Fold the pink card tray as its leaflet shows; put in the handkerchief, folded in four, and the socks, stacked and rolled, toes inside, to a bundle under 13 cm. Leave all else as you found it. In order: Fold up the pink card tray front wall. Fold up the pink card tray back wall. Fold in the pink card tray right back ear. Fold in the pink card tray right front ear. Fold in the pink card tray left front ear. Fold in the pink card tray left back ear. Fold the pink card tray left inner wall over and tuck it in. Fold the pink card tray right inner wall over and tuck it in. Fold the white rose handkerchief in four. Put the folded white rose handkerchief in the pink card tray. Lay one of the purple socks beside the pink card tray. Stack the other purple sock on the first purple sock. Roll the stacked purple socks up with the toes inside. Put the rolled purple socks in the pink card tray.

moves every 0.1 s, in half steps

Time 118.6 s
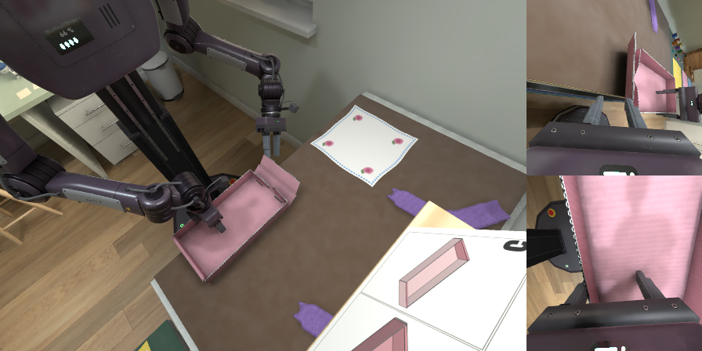C557 R434680324500600500568500427077e353602324 L482669375494567426444436448039e422595445

L469474467
L465482463
L463488461
L463496463
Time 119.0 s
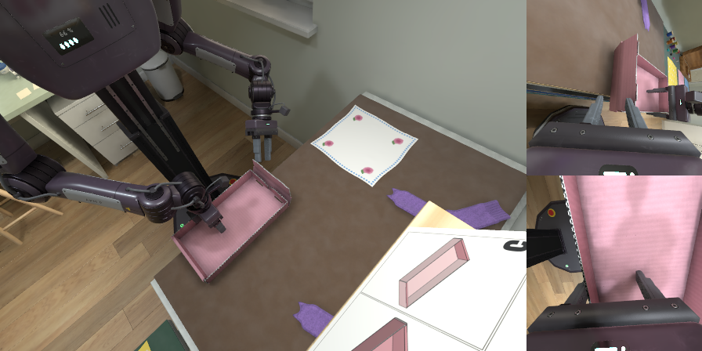C557 R434680324500600500568500427077e353602324 L474665367494566425444436448040e415593442

L467504467
L475510475
L483512483
L486512488
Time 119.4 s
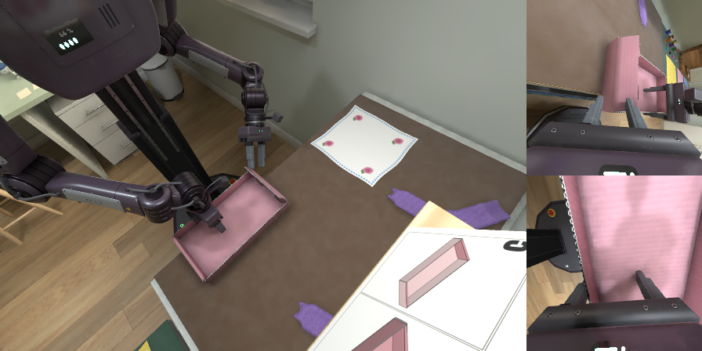C557 R434680324500600500568500427077e353602324 L469666363494566425444435448040e411592440

L490514490e492502488
hold
hold
hold
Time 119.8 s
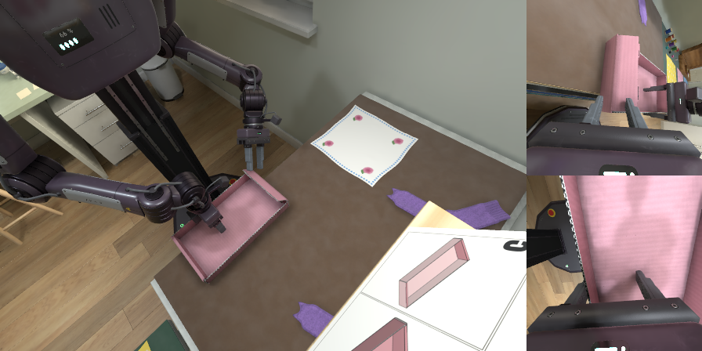C557 R434680324500600500568500427077e353602324 L468667362494566425444435448040e410592438

L492506492
L484508485504500500500
L486508486514506496500
L490506488524510493500
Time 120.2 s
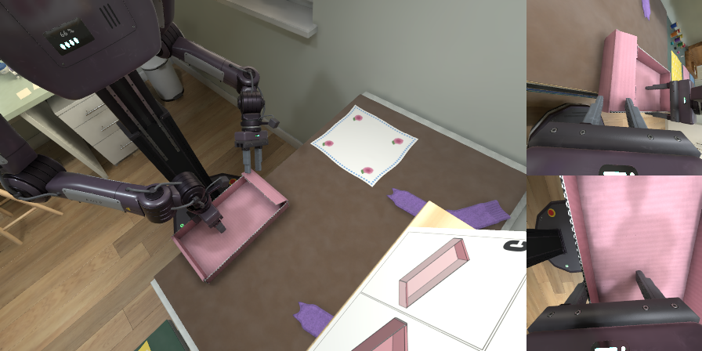C557 R434680324500600500568500427077e353602324 L467668360493571430441440445040e408592438

L494506492530510493500e504498508
L494508492530512493500e517502521
L496508494530510493500e518504515
L498508494532508493500
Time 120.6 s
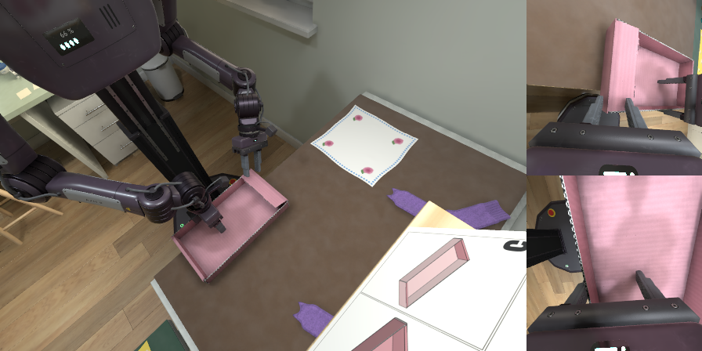C557 R434680324500600500568500427077e353602324 L466669359493585448434457438040e410592440

R496518500 L498508494532508493500
L498510494532508493500
L500510496532506495500
L500510498530504495496
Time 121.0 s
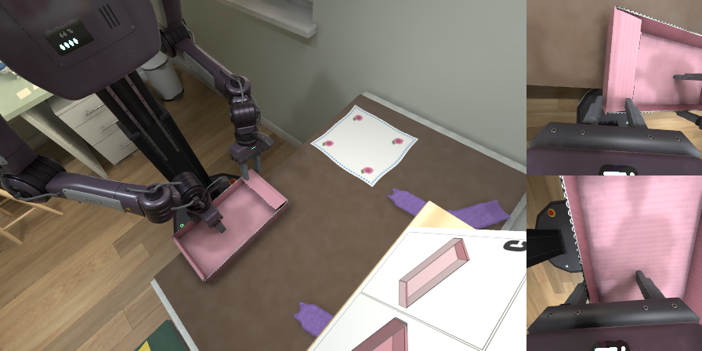C557 R434680324500600500568500427077e353602324 L465670358495595470429475434040e415594441

L500512498532504493500
L500512498534504493494
L502512500532502495500
L504512502528500495497
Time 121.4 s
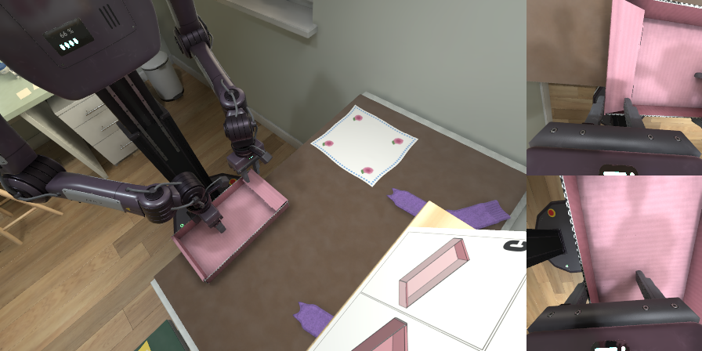C557 R434680324500600500568500427077e353602324 L465672358498600492427493432035e429598442

L504512502518500497500
L504514502506500498496
L504516502
L504516502500500500494
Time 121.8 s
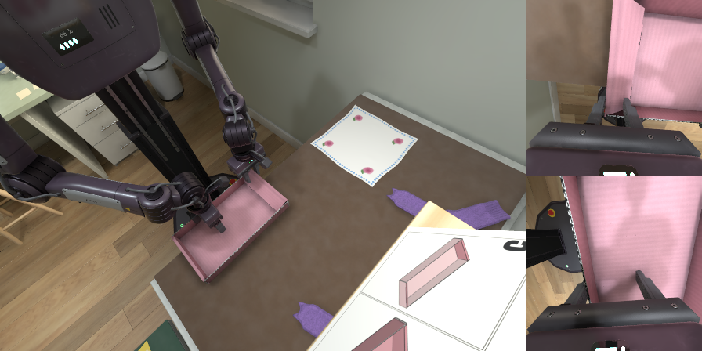C557 R434680324500600500568500427077e353602324 L465673359500600500427500431030e435599441

L506516502
L504516502500500500493
L504516502
L504514502500500500495
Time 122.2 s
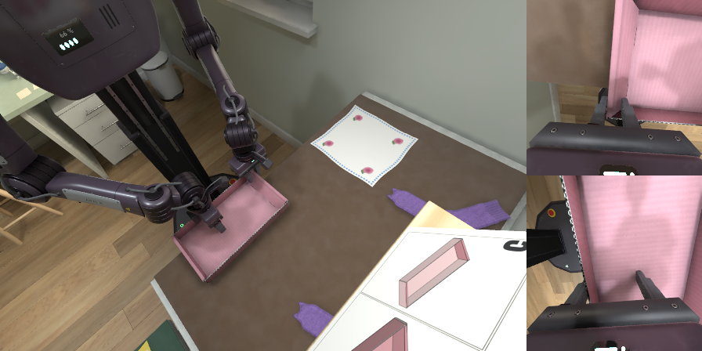C557 R434680324500600500568500427077e353602324 L466675359500600500427500432024e435599441

L504512502
L504512502500500500494
L504510502
L504508502500500500494
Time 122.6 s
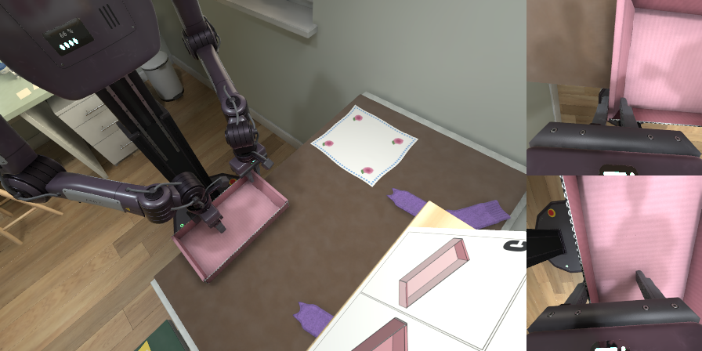C557 R434680324500600500568500427077e353602324 L466676359500600500427500432020e435599441

L506508504
hold
L508508506
hold
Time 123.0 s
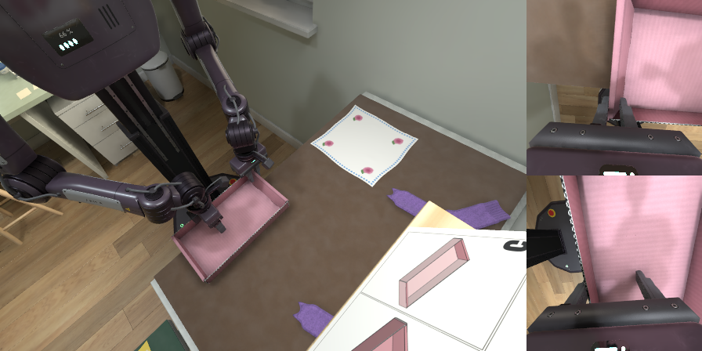C557 R434680324500600500568500427077e353602324 L467676360500600499427499432019e435599441

hold
L508504506
L508502506502498500490
L508500506
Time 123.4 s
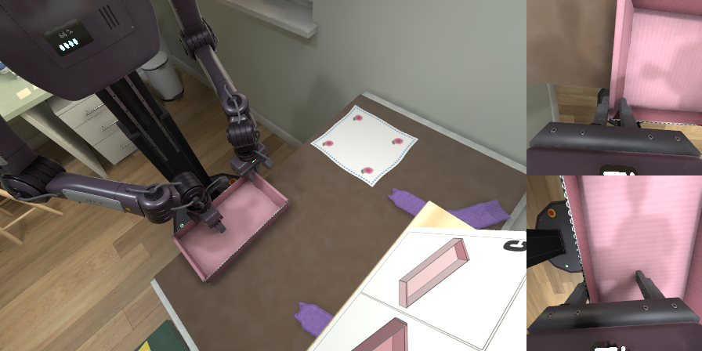C557 R434680324500600500568500427077e353602324 L467676360499600499427498432019e433599440

L508500506
L508500506
L510500508
hold
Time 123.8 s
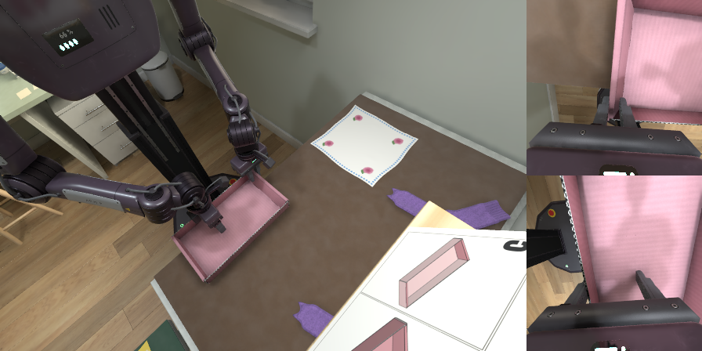C557 R434680324500600500568500427077e353602324 L467675360498600498427498432018e433599440

hold
hold
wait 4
L506500504504500496510
L504500502504500496507
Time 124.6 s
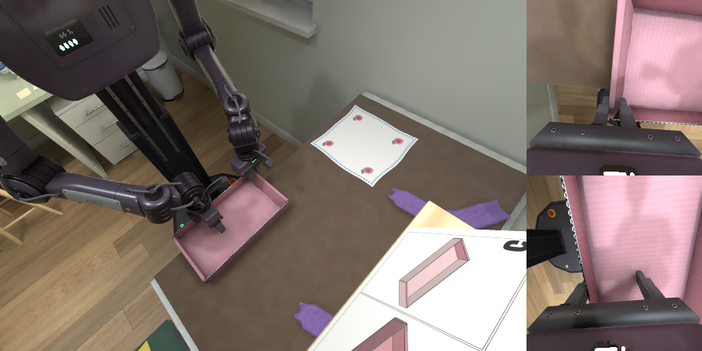C557 R434680324500600500568500427077e353602324 L467675360499600498427498432018e433599440

L502504500
L500506500502498498507
L502512500
L502514500502500498500
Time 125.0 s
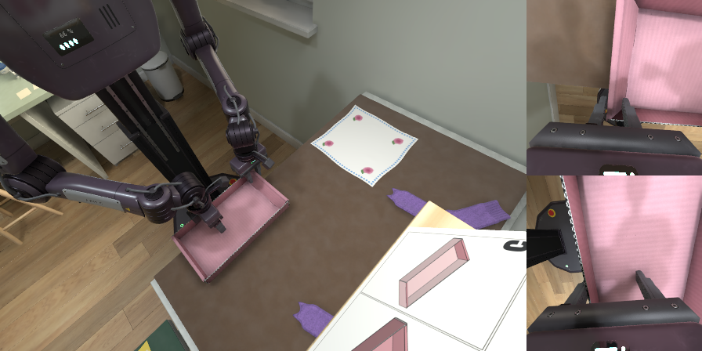C557 R434680324500600500568500427077e353602324 L466676359499600499427499431028e434599440

L502514500
L502514500
L502512500
L502510500502500500491
